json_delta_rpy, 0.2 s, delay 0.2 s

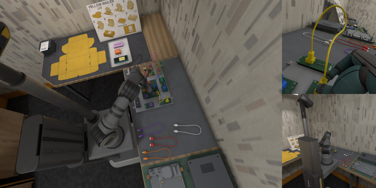R 401 235 37, 57 -17 -80, -7 -99 16, 1, tips 16 30 103, 13 49 105, 6 38 52. Base. Camera 312 -133 903, -2 41 -91, 97 -22 -12

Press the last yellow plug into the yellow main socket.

{"arm": {"position": {"x": -4.8, "y": 2.0, "z": 4.2}, "grip": 0.04, "thumb": {"thumb_x": 0.5, "thumb_y": -4.4, "thumb_z": 1.2}, "index": {"index_x": -1.0, "index_y": 5.0, "index_z": 1.5}}}
